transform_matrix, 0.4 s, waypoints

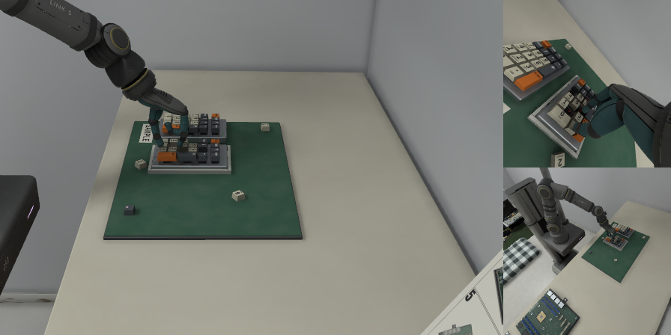R 431 194 55, -2 0 -100, 100 0 -2, 13, tips 12 21 105, 13 57 106, 6 36 62. Base. Camera 520 -911 607, 5 87 -48, 100 -4 3
matrix: -0.005 1.000 -0.020 0.431 1.000 0.005 0.000 0.194 0.000 -0.020 -1.000 0.055; gripper: 0.013; thumb: 0.012 0.021 0.105; index: 0.013 0.057 0.106; middle: 0.006 0.036 0.062
base: 0.000 0.000 0.000

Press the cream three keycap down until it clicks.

matrix: -0.006 0.996 -0.087 0.418 1.000 0.005 -0.002 0.194 -0.002 -0.087 -0.996 0.049; index: 0.013 0.058 0.105
